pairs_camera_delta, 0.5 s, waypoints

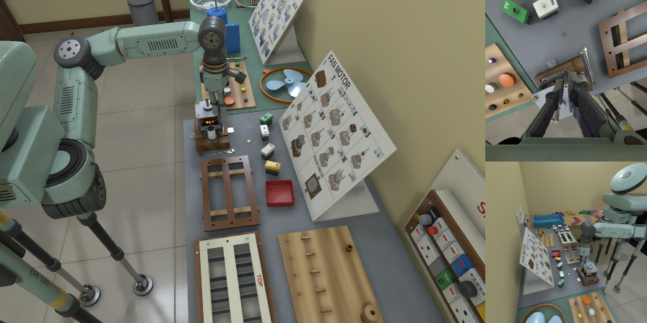R -70 -166 997, 3 66 75, -28 73 -63, 7. Base. Camera 770, -4 -66 -75

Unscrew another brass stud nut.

position x=-2 y=-5 z=+4 rotation rx=-2.0 ry=-43.4 rz=-49.7 grip=-2 | base forward=+0 left=+0 turn_left=+0.0
